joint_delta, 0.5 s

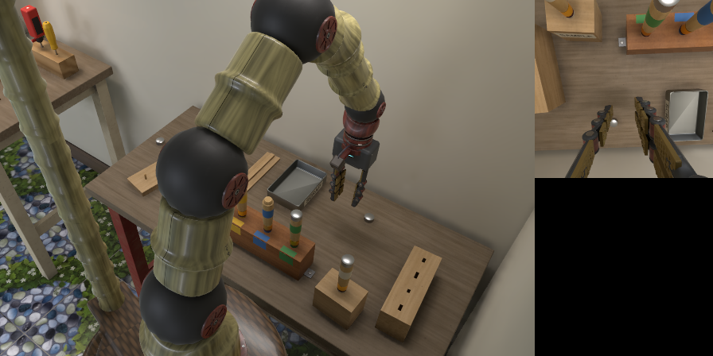R joints -13 18 29 96 0 38 -1, 562 126 970, -1 0 -100, -25 97 0, 38. Torso joints 284. Camera -124 -368 1871, 46 53 -72, 76 -65 1

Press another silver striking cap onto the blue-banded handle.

R526658484352497499476500
